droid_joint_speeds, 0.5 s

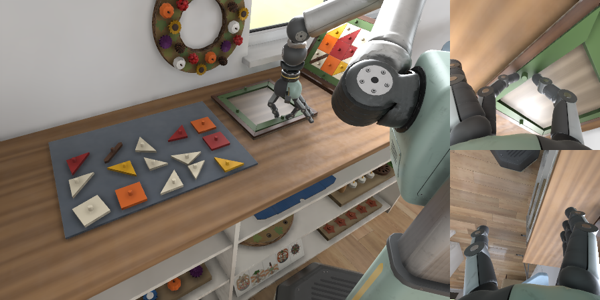R joints 144 31 -115 119 -73 42 113, 424 -139 247, -1 -1 -100, 47 88 -1, 126, tips 0 -75 145, 23 74 147, 0 74 147, -23 74 147. L joints 122 -19 125 126 55 11 78, 402 383 38, 1 -1 -100, 2 100 -1, 21, tips 0 22 145, 23 -100 131, 0 -17 145, -23 -99 132. Torso joints 674. Base. Camera -505 401 646, 73 15 -67, 23 -97 3

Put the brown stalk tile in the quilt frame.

[0.00, 0.00, 0.00, 0.00, 0.00, 0.00, 0.00, 0.00, 0.000, 0.000, 0.000, 0.000, 0.000, 0.000, 0.000, 0.000, 0.000, 0.000, 0.000, 0.000, 0.10, 0.01, -0.12, 0.03, 0.05, 0.13, -0.11, 0.82, 0.000, 0.010, 0.004, 0.000, -0.010, -0.009, 0.000, -0.015, 0.006, 0.000, -0.003, -0.001, 0.000, 0.000, 0.000, 0.000]
